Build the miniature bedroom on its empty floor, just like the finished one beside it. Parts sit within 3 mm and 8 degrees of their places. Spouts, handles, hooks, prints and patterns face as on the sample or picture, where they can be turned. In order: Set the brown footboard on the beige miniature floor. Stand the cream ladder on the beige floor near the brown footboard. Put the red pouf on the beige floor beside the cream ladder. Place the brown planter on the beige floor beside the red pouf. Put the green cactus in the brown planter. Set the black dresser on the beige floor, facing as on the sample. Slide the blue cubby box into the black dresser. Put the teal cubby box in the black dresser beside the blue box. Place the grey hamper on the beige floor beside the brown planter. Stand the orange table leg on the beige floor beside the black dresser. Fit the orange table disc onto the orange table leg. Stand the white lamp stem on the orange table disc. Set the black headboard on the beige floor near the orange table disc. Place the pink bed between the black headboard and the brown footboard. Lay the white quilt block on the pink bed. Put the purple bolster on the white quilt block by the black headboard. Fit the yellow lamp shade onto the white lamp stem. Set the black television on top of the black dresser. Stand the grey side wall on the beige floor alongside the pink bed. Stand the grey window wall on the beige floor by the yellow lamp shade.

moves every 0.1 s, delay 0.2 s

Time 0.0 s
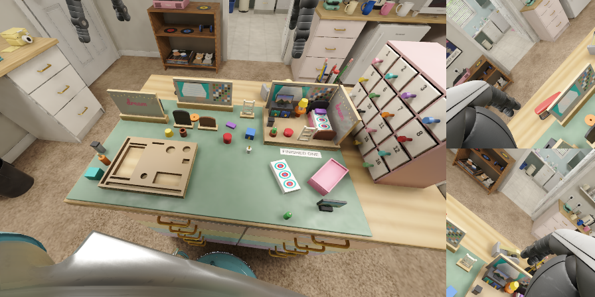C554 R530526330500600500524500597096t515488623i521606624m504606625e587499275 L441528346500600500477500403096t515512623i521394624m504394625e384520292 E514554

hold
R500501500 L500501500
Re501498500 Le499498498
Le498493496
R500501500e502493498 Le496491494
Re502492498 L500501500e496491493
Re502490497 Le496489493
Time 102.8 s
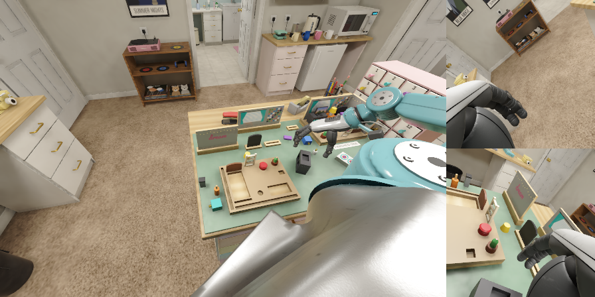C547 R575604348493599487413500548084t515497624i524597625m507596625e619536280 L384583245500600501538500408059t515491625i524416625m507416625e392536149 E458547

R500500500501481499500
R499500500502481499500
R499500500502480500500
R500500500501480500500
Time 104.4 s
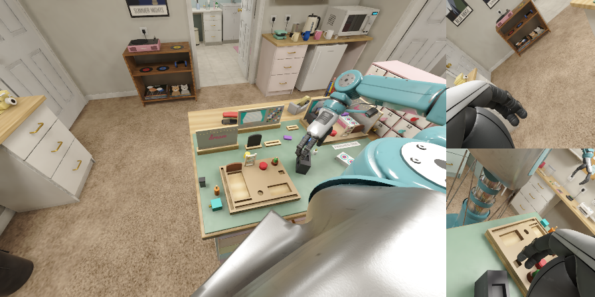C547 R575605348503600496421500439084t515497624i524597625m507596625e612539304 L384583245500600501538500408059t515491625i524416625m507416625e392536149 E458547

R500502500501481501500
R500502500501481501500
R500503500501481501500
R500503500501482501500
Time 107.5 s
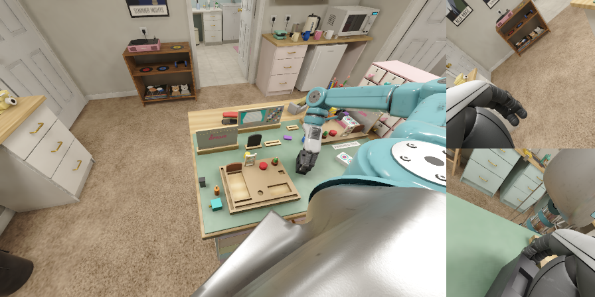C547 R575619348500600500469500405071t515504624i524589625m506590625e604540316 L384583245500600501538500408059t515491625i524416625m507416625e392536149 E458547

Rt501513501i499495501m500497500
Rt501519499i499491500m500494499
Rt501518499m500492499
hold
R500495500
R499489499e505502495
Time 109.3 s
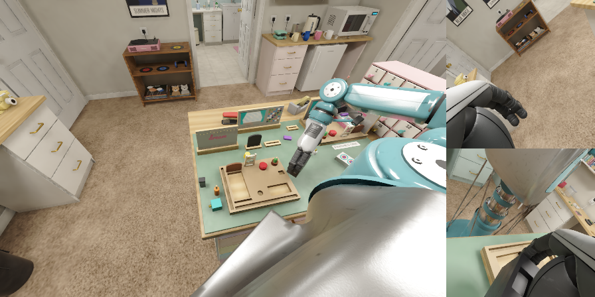C547 R561606334501600500427500432069t515506624i524589625m507590625e615540297 L384583245500600501538500408059t515491625i524416625m507416625e392536149 E458547

R483502483500518500500
R483502484500517501500
R484503485500516501500
R486504486500515501500
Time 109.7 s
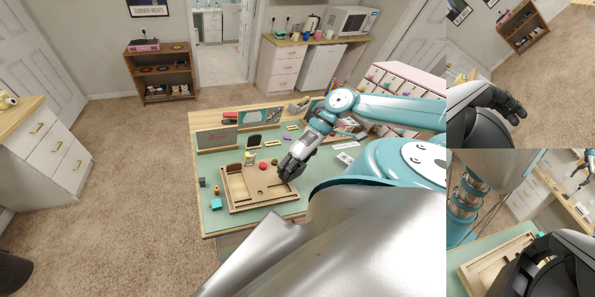C547 R554607327500600500411500455069t515506624i524589625m507590625e618539289 L384583245500600501538500408059t515491625i524416625m507416625e392536149 E458547

R488506488500513501500
R490507491500510500500
R494510494499506500500
R497511497500503500500
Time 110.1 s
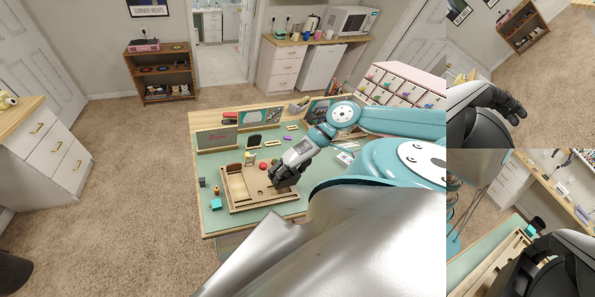C547 R547609321500600500403500476069t515506624i524589625m507590625e619537284 L384583245500600501538500408059t515491625i524416625m507416625e392536149 E458547

R499507499
Re500503499
hold
Rt499517499i500491500
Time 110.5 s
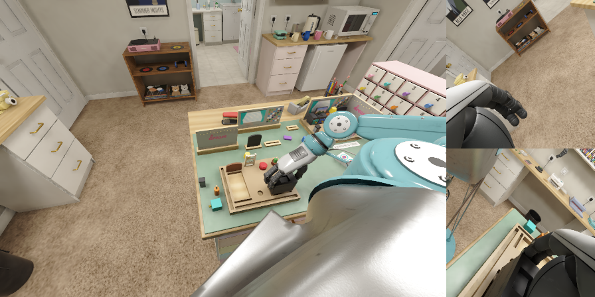C547 R547612320500600500402500478069t515506624i524589625m507590625e618538285 L384583245500600501538500408059t515491625i524416625m507416625e392536149 E458547

hold
R501501500
R501503500
R500504500
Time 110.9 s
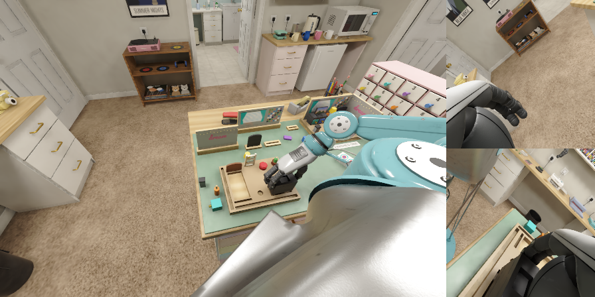C547 R547612320500600500402500478069t514506624i524589625m507590625e619538285 L384583245500600501538500408059t515491625i524416625m507416625e392536149 E458547

R500503500t502517499
R500503500
R500503500
R500503500
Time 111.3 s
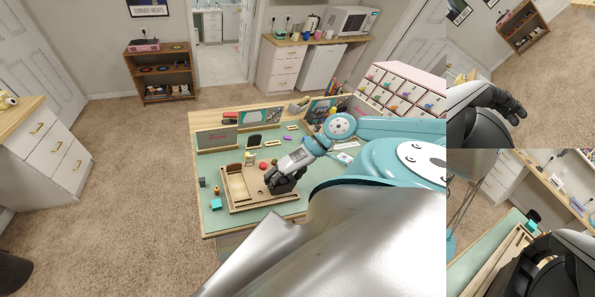C547 R547614320500600500402500478069t514505624i524589625m507590625e618538285 L384583245500600501538500408059t515491625i524416625m507416625e392536149 E458547

R500503500
hold
hold
hold
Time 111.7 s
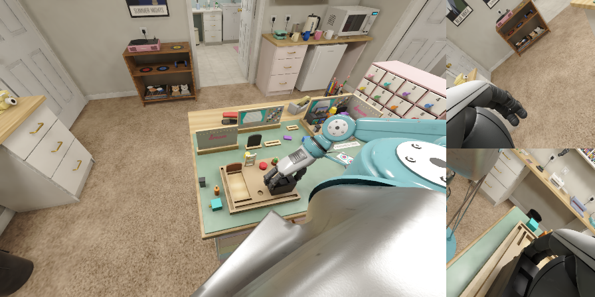C547 R547615320500600500402500478069t515506624i524589625m507590625e618538286 L384583245500600501538500408059t515491625i524416625m507416625e392536149 E458547

R500502500
R500505500
R500505500
R500504500
hold
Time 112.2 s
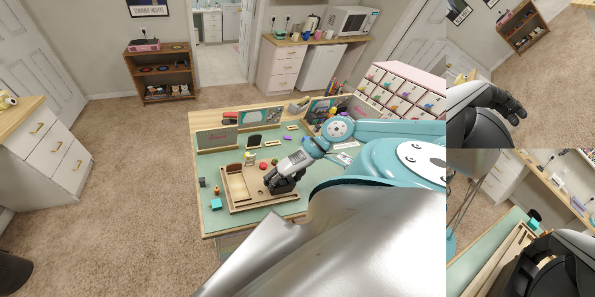C547 R547617320500600500402500478069t515505624i524589625m507590625e618539286 L384583245500600501538500408059t515491625i524416625m507416625e392536149 E458547

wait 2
Rt501509500i500496500m500496500
Rt500499500i500499500m500499500
Ri500501500m500501500
Rt500499500i500502500m500502500
Rt500499500i500503500m500503500
Rt500498500i500503500m500503500
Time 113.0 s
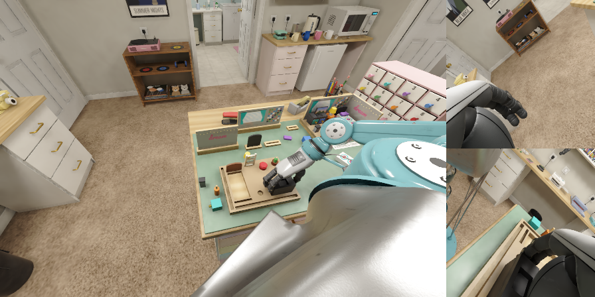C547 R547617320500600500402500478074t515503624i524591625m507592625e618539287 L384583245500600501538500408059t515491625i524416625m507416625e392536149 E458547

Rt500493500i500505500m500506500
Rt500494500m500504500
hold
hold
R500498500t501500500
